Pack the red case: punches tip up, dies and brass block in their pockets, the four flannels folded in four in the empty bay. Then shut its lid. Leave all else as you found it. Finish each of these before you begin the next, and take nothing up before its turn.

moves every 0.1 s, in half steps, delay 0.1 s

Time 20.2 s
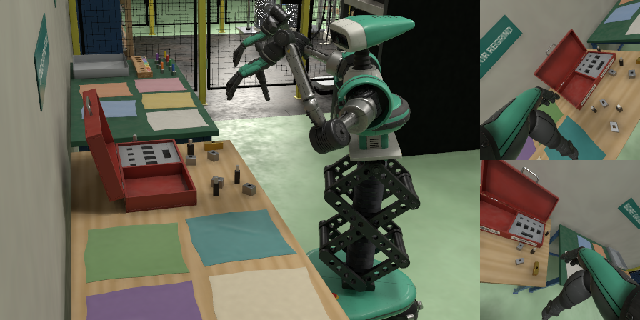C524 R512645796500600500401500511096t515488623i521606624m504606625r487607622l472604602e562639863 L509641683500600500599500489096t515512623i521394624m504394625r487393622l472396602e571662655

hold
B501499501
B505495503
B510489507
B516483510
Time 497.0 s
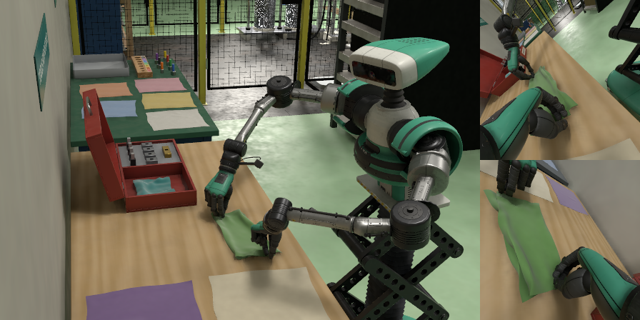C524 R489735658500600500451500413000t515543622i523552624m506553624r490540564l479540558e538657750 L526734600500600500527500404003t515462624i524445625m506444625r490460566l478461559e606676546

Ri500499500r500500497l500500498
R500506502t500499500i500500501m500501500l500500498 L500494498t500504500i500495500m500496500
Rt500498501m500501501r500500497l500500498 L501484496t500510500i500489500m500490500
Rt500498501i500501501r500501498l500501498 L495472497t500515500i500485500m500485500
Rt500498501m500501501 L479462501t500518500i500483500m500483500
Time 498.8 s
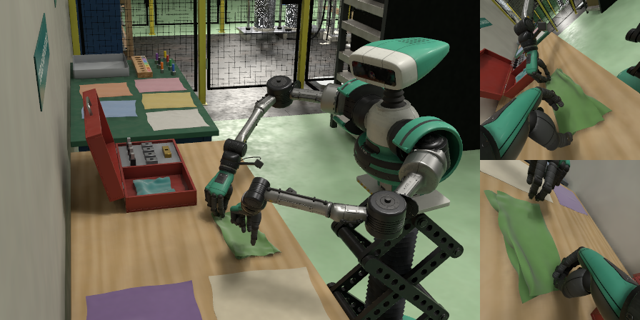C524 R489735658500600500451499413000t515542623i523552625m506553624r490541564l479540558e538657750 L510721604500600500527500404054t515488625i524419625m507419625r490460566l478461559e592674554

R501478504502506498500 L499508506
R502464509500514500500i501501500 L499512512
R506456518500520500500t500498500i501503500m500502500r500500502l500500501 L501516515
R510462529500526500500 L500518516502500500500
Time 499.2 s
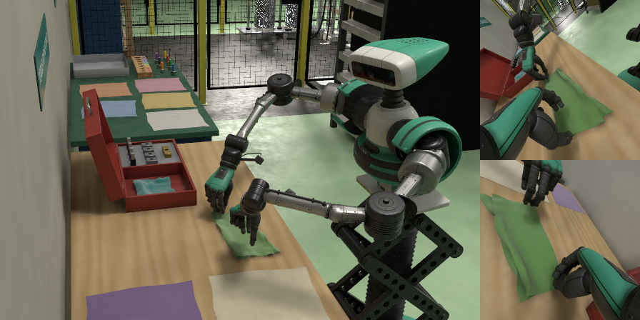C524 R489730659500600500445500416000t515540624i523553625m506554625r490541564l479540558e539655751 L510723606500600500527500404050t515486625i524421625m506420625r490460566l478461559e592674554

R507476524500522500500 L499514512
Rt500499501m500501501l500499501
R500498502
hold
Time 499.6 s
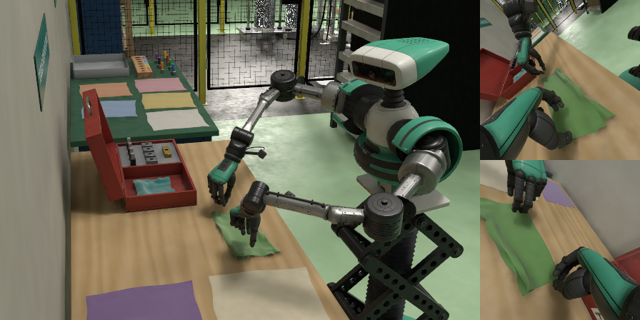C524 R490726663500600500436500424003t514538624i524556625m506556625r490541566l478539559e542653756 L510725608500600501527501404050t515486625i524421625m506420625r490460566l478461559e591676555

hold
L502500500
L500506500
L500510500
L500510500
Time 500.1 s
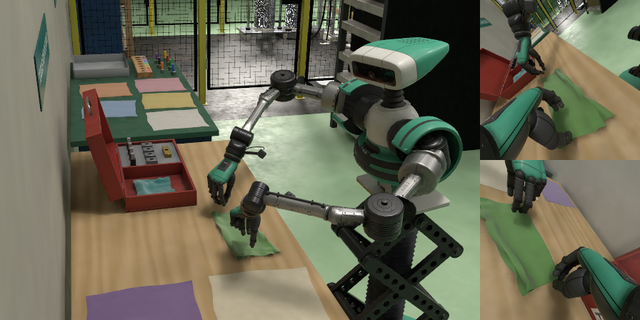C524 R490726663500600500436500423004t514537625i524556625m506556626r490541566l478539560e542653756 L510726608500600501527501404050t515486625i524421625m506420625r490460566l478461559e591676555

L500510500
L500510500
L500510502
L500508502
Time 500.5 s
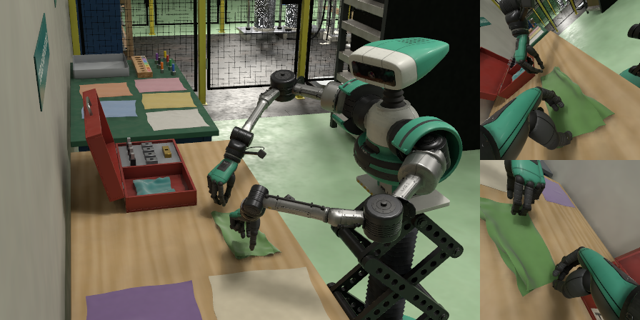C524 R490726663500600500436500423004t514537625i524556625m506556626r490541566l478539560e542653756 L510728608500600501527501404050t515486625i524421625m506420625r490460566l478461559e592677555

L502506500
L502504500
hold
hold
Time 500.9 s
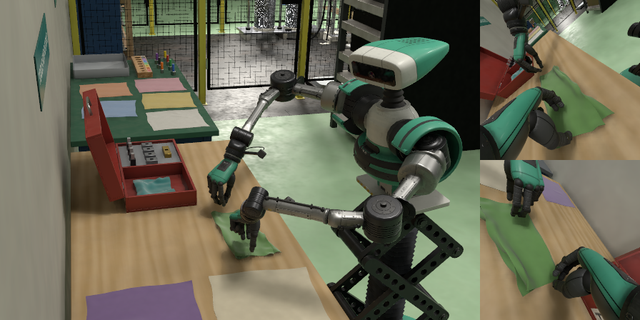C524 R490726663500600500436500423004t514537625i524556625m506556626r490541566l478539560e542653756 L510730608500600501527501404050t515486625i524421625m506420625r490460566l478461559e592677555

L500498500
Lt500497500i500503500m500503500
Lt500495500i500505500m500505500
Li500505500m500505500
Lt500496500i500505500m500505500
Lt500496500i500505500m500505500
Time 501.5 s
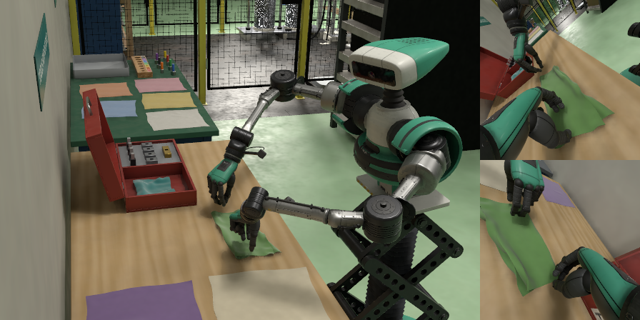C524 R490726663500600500436500423004t514537625i524556625m506556626r490541566l478539560e542653756 L510730608500600501527501404042t515482625i524425625m506425625r490460566l478461559e592677555

Lt500496500i500505500m500505500
Lt500495500i500505500m500505500
Lt500495500i500505500m500505500
Lt499495500i500505500m500505500
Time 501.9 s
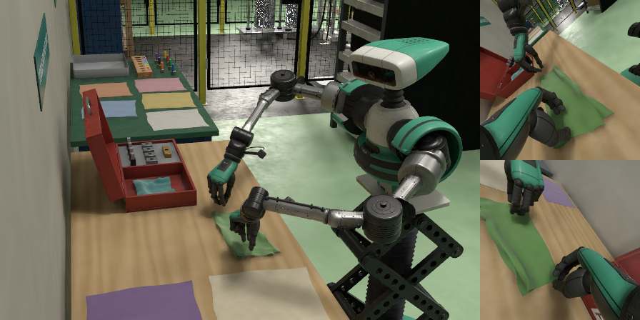C524 R490726663500600500436500423004t514537625i524556625m506556626r490541566l478539560e542653756 L510730608500600501527501404032t516478625i524431625m506431625r490460566l478461559e592677555

Lt499495500i500505500m500505500
Lt500495500i500505500m500505500
Lt500495500i500505500m500505500
Lt500495500i500505500m500505500
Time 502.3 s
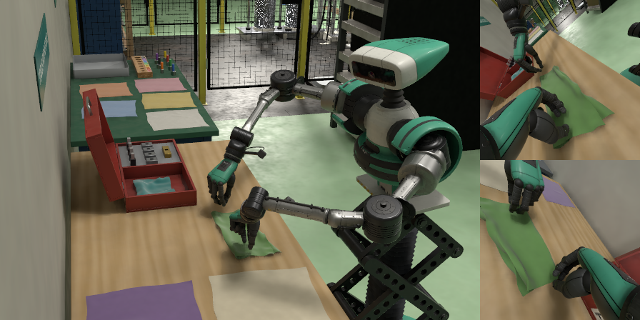C524 R490726663500600500436500423004t514537625i524556625m506556626r490541566l478539560e542653756 L510730608500600501527501404020t515471625i524437625m506437625r490460566l478461559e592677555

Lt500495500i500505500m500505500
Lt500495500i500505500m500505500
Lt500495500i500506500m500505500
Lt500495500i500506500m500506500
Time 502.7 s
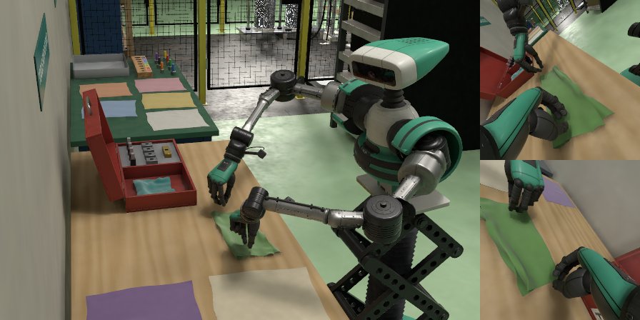C524 R490726663500600500436500423004t514537625i524556625m506556626r490541566l478539560e542653756 L510730608500600501527501404008t515466625i524443626m506443626r490460566l478461559e592677555

L500502500t500494500i500505500m500505500
L500506500t500494500
L500508500t500494498i499504498m500503498
L500508500t501487495i498507497m499507497r500500498l501500498
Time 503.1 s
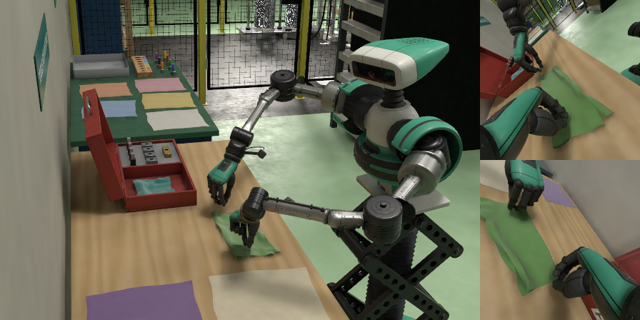C524 R490726663500600500436500423004t514537625i524556625m506556626r490541566l478539560e542653756 L510730608500600501527501404000t515460625i524449626m506449626r490460566l478461559e591678556

L502506500t501486494i498507497m499507496r500500497
Lt501490497i498504499m499505498r500500497l501499497
L500504500t500497499i499501499m500501499r500500497
L500506500i499502499r500500497l500500498
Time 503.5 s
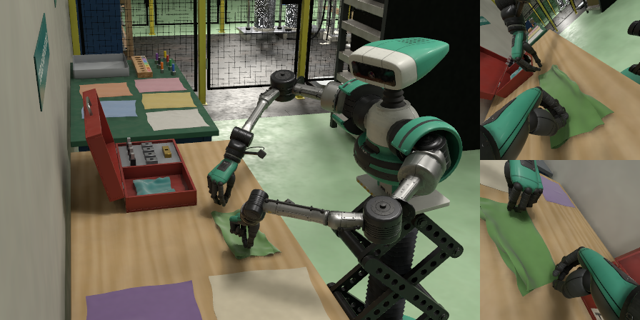C524 R490726663500600500436500423004t514537625i524556625m506556626r490541566l478539560e542653756 L510732608500600501527501404000t515457624i524450625m506450625r490460563l479460557e592678556

L500508500i500502499l500500498
Lr500499498
L500504500
L500508500
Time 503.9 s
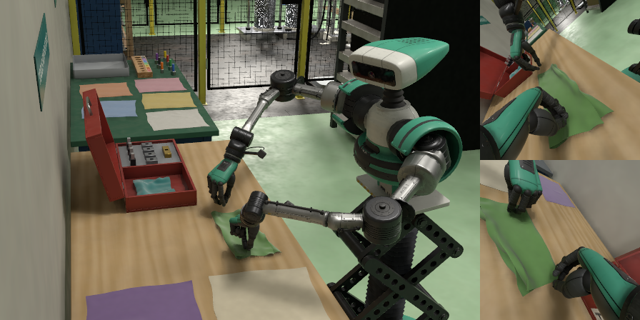C524 R490726663500600500436500423004t514537625i524556625m506556626r490541566l478539560e542653756 L510733608500600501527501404000t515458624i524450625m506450625r490460561l479460555e592679556

L500510500
L500510500t501491497i498506498m500505498r500500501l500500501
Lt503478490i496512495m499511494
Lt505468483i495517493m498516491r500499499l500499499
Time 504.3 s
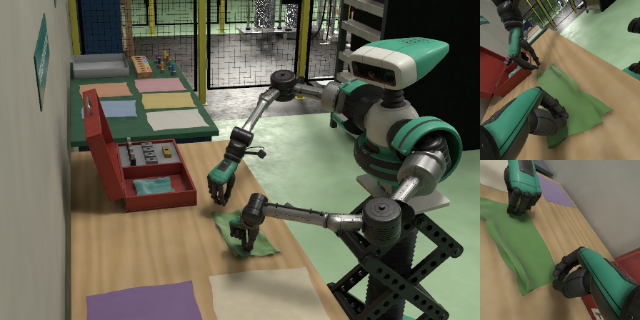C524 R490726663500600500436500423004t514537625i524556625m506556626r490541566l478539560e542653756 L510735608500600501527501404000t515457624i524450625m506450625r490459560l479460555e591680556

Lt504468482i495517492r500499497l500499498
Lt504469483
Lr499499497l500499498
Ll500499498
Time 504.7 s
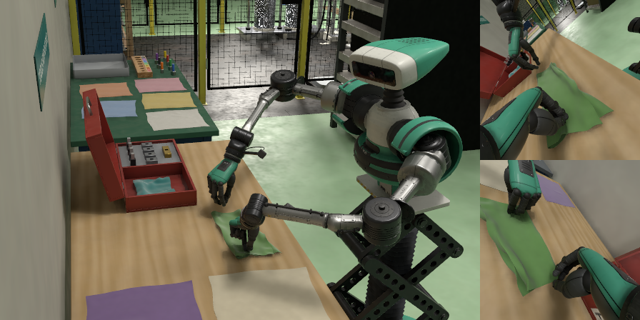C524 R490726663500600500436500423004t514537625i524556625m506556626r490541566l478539560e542653756 L510735608500600501527501404000t515455623i523452625m506453624r490458558l478459553e591680556

hold
L500496502m498514491r500499499
L501492504
L502484511
L501474513498500500500
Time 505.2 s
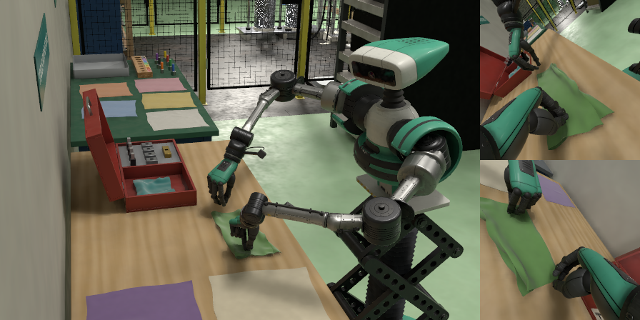C524 R490726663500600500436501423004t514537625i524556625m506556626r490541566l478539560e542653756 L510734608500600501527501404000t515454623i523452625m506453624r490457556l478458551e591679556

L499466514
L499464514
L499468512
L498472508t502487495i498506497m499505497
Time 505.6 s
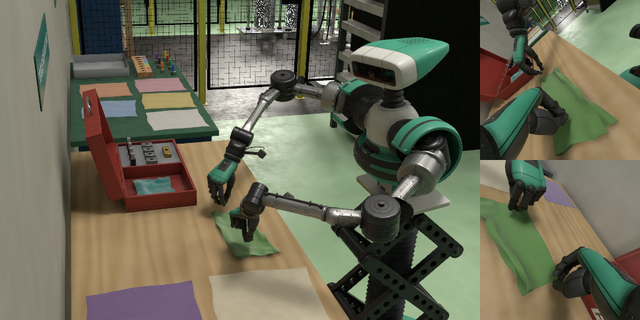C524 R490726663500600500436500423004t514537625i524556625m506556626r490541566l478539560e542653756 L510728611500600500527500404000t515454623i523452625m506453624r490457556l478458551e590677556

L499476506t502488495m499504497
L499482506t501491496i499504498m499502499r500499498l500499498
L499488504t501492496i499504498m500502499
Lt500498498i500502499m500500501r500499498
